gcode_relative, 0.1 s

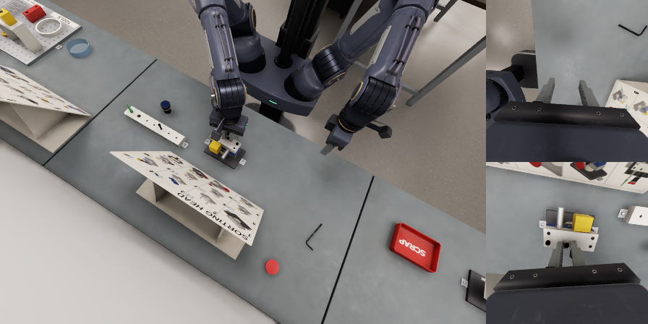R 507 19 969, 0 0 -100, 21 -98 0, 16. L 403 319 1057, 0 0 -100, 100 0 0, 48. Base. Camera 838 204 1648, -37 -13 -92, -50 86 9

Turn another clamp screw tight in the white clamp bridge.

T1 G91 G1 X0.4 Y-0.3 Z0.0 A-0.1 B-0.2 C2.2 S0.0
T2 G91 G1 X0.0 Y0.0 Z0.0 A0.0 B0.0 C0.0 S47.4
